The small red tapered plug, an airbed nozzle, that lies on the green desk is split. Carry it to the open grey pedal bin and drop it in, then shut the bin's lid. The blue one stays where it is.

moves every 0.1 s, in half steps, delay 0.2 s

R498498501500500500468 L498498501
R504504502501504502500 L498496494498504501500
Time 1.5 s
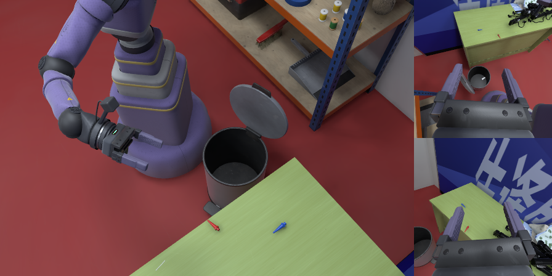C562 R460688340592516464474456414068e392695406 L496675452521550416403503478068e493689532

R517512502504510502500 L499492483498510504500
R530524499509516505500 L503488472497516505500
R540534496513522510500 L504484463497522505500
R544538498516526510500e497466471 L503482459496524508500
R546538499516526510500e523500474 L501482460496522508500
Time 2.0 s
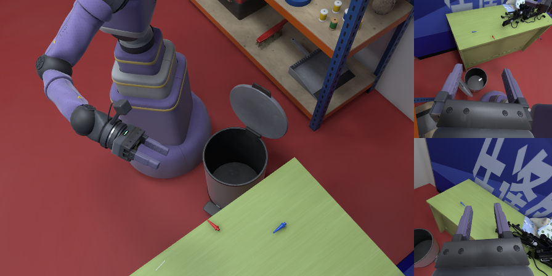C562 R465692340587521456467460415036e391693405 L497673447511549414401500487068e495689529

R542534497520524512500e545530479 L502484468495520507500
R535530495523524512500 L503486475497516505500
R528526493524524514500 L500490484498510504500
R524522491524522514500
R517518492525518515500
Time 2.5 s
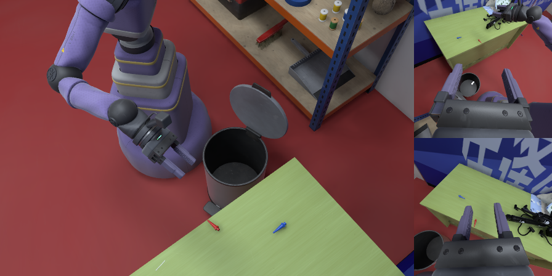C562 R477703338572540443451471418036e398695399 L498669437491547412400493506068e497686520

R511514491527516514500
R508512491529514513500
R505510491530512514500
R504508492530512514500
R504506492530512514500
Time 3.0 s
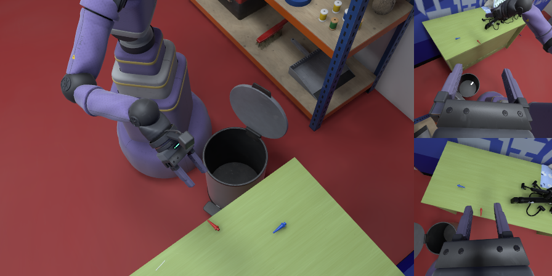C562 R482708335555564446441485421036e409693391 L498669437491547412401493507068e498685519

R502506493529512513500
R502506493526512513500
R502504496522510511500
R499500498513506507500
R497498500508502504500
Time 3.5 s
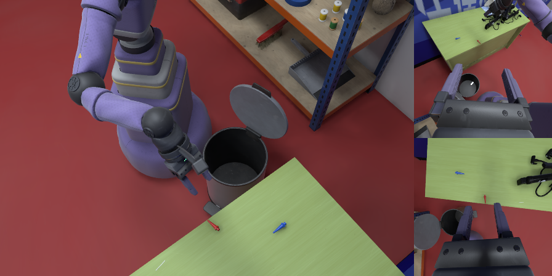C562 R483711332540583461433497426036e418683382 L498669437491547412401493507068e498685519

hold
hold
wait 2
R497498505
R495496507 L497498505
R495496507
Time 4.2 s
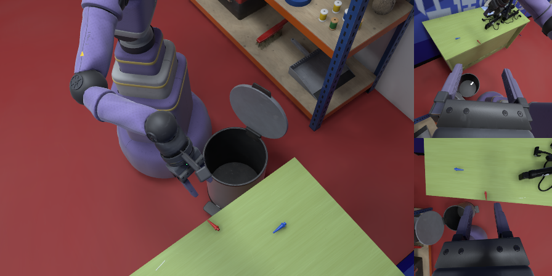C562 R483711331537586465432500427036e420679380 L498669437490547412401493507068e498685519

R497496505
hold
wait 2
R498502504 L497504503
R498512504e503506497 L498512501e504510502
R497522503e503520497 L500524503e507520502
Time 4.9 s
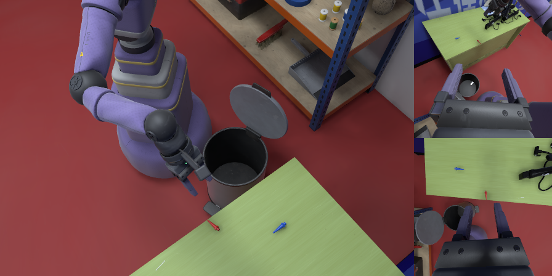C562 R483711332537586465432500427036e420680381 L498669437490547412401493507068e498685519

R497532503e504532499 L500534503e508530504
R498542504e504538499 L500542503e507536502
R498546504e504542499 L497546503e505542503
R497544503e506540501 L497544503e506542501
R497536503498500501500e506538498 L500536503e507538499
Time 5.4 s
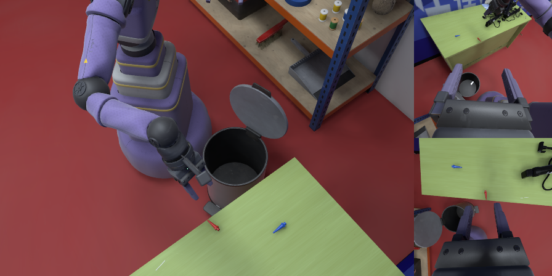C562 R483719332537586465432500427036e420687381 L498678437490547412401492507068e499692521

R498534504e506538498 L498536504e509538498
R498540504e507542499 L497542503e507542499
R497538503e507540499 L498538501e507540497
R497532503e506536498 L498534501e509536495
R497536503e506538498 L497536503e509538498
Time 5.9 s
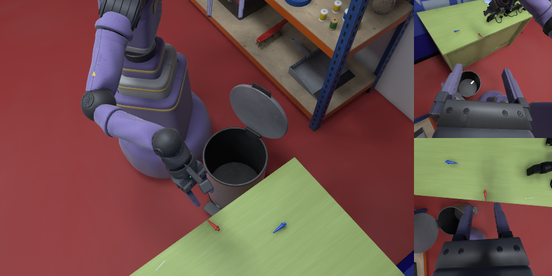C562 R483731332536586464432499427036e420699381 L498690437491547412401492507068e501704521

R498540504e507540499 L497540503e509542498
R498540504e507542499 L498540501e507542497
R497536503e507540499 L498536501e507540497
R497532503e507536499 L497534503e509538498
R497534503e506536498 L497536503e509538498
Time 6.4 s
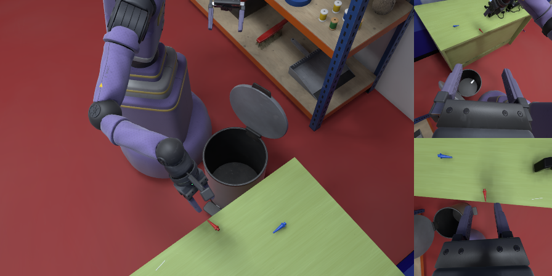C562 R483742332536586464432499427036e421711382 L498701437491547412401492507068e503715521

R500534503e507538499 L498534504e510538497
R500536503e509540498 L500536503e509540495
R497536503e507540499 L498538501e509542495
R497534503e507540499 L496536501e509540495
R497530503e507538499 L497530503e512534496
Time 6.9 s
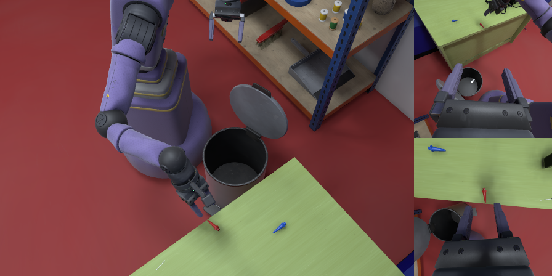C562 R483753332537586464432499427036e422723382 L498711437491547412400493507068e505726521

R498522501e507534497 L497522503e515530493
R500512503e506522498 L497514503e511520494
L497504503
R497498503
R497500503502500499500
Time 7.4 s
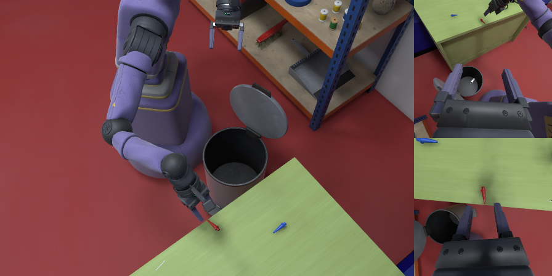C562 R483760332537586464432499427036e422733382 L498719437491547412401492507068e508734520

hold
hold
R503512495
R511528488
R517540483497502500500
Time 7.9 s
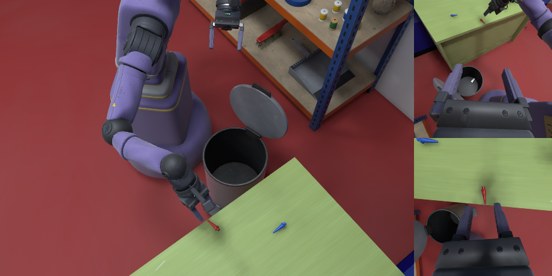C562 R483760332537586465432500427036e422733382 L498719437490547412401493507068e508734520

R519546479
R515540480
R510530487
R509522492
R506516495
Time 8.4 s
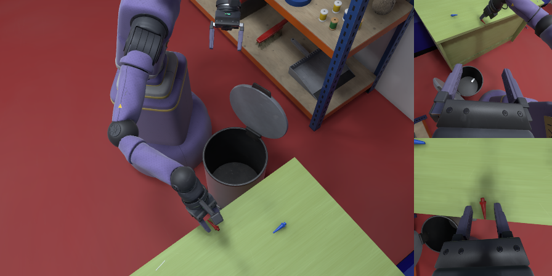C562 R488771326536586464431499427036e427732380 L498719437491547412401493507068e508734520

hold
R498500501
hold
R497496503500500500464
hold
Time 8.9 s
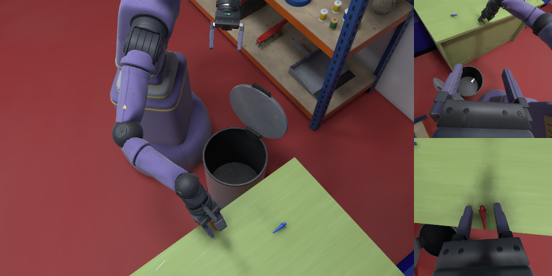C562 R490776325537586464431499428036e430732380 L498719437491547412401493507068e508734520

hold
R497498505
hold
hold
R498496504
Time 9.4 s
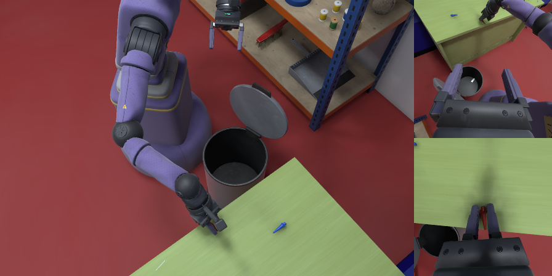C562 R490776325537586464431499428013e430732379 L498719437490547412401493507068e508734520

R498484504
R498466507
R500450516 L497498503
R500442523
R502448524
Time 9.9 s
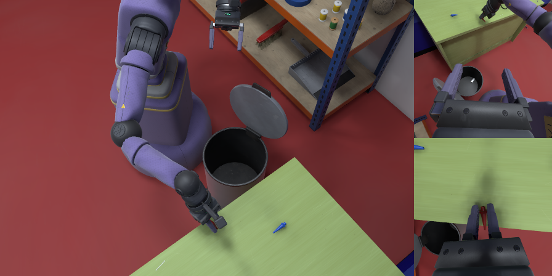C562 R490771325537586464431499428013e429731379 L498719437490547412401492507068e508734520

R502460522
R500478513
hold
hold
hold
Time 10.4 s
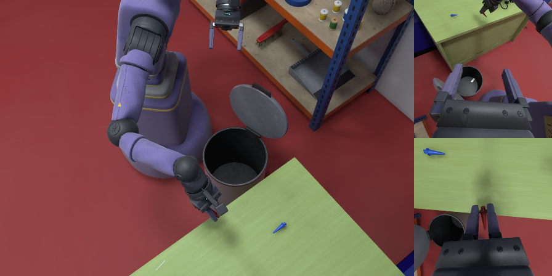C562 R491761330537586464431499428013e428729379 L498719437490547412401492507068e508734520

hold
R500500523500498500500 L508482504504500502500
R507506546501494502500 L519464505508498504500
R511512571503490503500 L527452504511498507500
R515520588505490503500 L529446505512500508500
R517528597507488505500 L524452504511500507500
R517534600505486506500 L517464505507498505500
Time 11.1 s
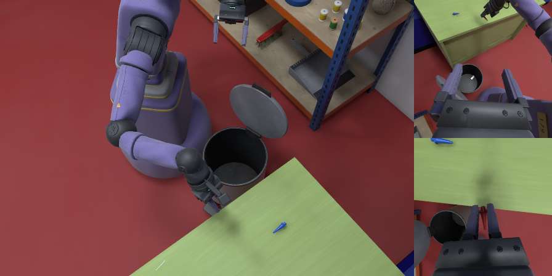C562 R492762338537586466434498425013e425732381 L502712437490552415401489506068e511727517

R515544598507488505500 L508480504504498502500
R516550595507488505500
R515556591505488503500 L498498501
R512562585505488503500
R513570580505490503500
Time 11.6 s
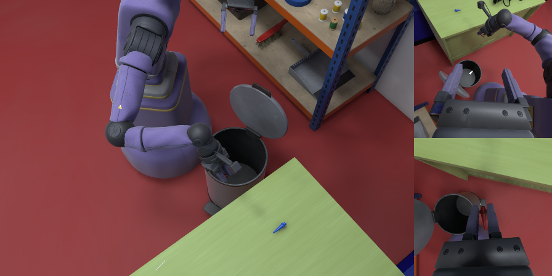C562 R497773365536590473443498418013e424735383 L506705438488557419401484504068e513718515

R514576574504490505500
R510580566503492503500
R509584562504492502500
R511586561504492502500
R509588559503492503500
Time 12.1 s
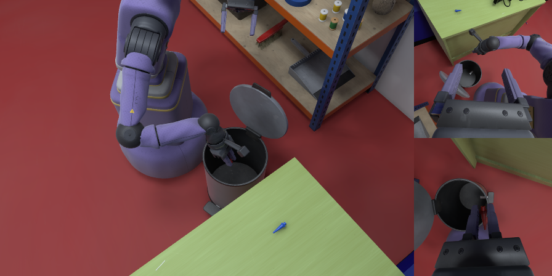C562 R501794385534592479450499413013e429744386 L506704438488557419401485504068e513718515

R508588558503492503500
R508588555501492502500
R508584555501492502500e531534542
R509574552503494500500e547512513
R505556537503496500500e549498497
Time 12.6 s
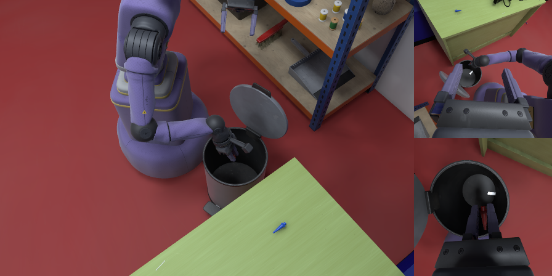C562 R504819401533593484457500410013e435759399 L506704438488557418401485504068e513718515

R501536520501496502526e539494494
R500516510e523498497
Re510500500
hold
hold
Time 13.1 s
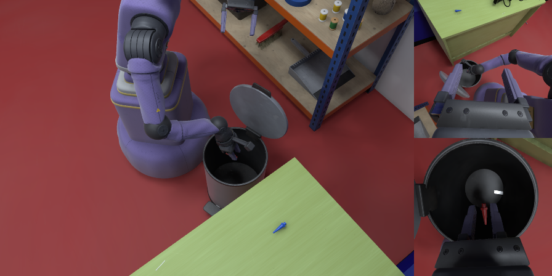C562 R506833409532594486460500408031e444760400 L506705438488557418401485504068e513718515

R498498501
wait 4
R500498500
hold
R500498500
hold
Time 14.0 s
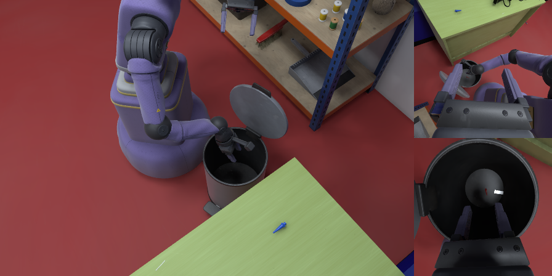C562 R506833409532594487461500408039e444760400 L506704438488557418401485504068e513718515

hold
R502478506503502500528
R506456513506502498500
R510434522509504498500
R515416529512506498500
R518406532515506496500
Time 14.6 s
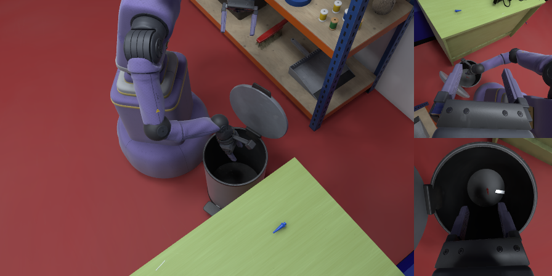C562 R507828410533594488460503409057e444758398 L506704438488557418401485504068e513718515

R519402533516504497500
R519400533516504497500
R519398533516506497500
R519398533516506497500
R519400536516506497500
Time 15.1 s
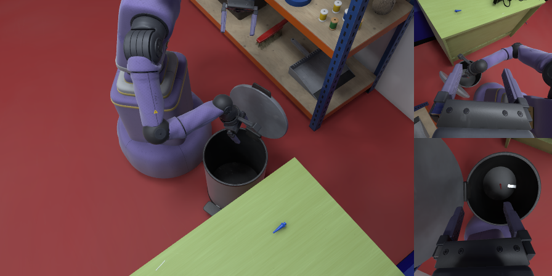C562 R512803419535594499455516412067e445753393 L506704438488557418401485504068e513718515

R524404542516506497500
R529416549515506496500
R536448561513506497500
R541484567512504498500
R524520542509502498500
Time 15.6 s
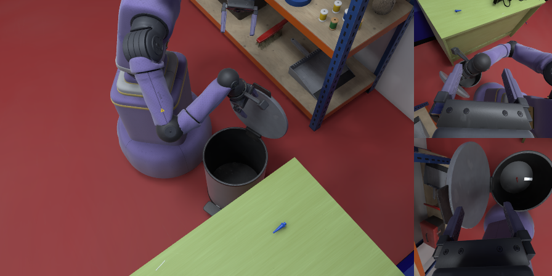C562 R518777429538592510451530418067e457752395 L506705438488557418401485504068e513718515

R498542507506502498500
R468532467510504497500
R447514438515504496500
R438512424516504497500e403458434
R435518424516504497500
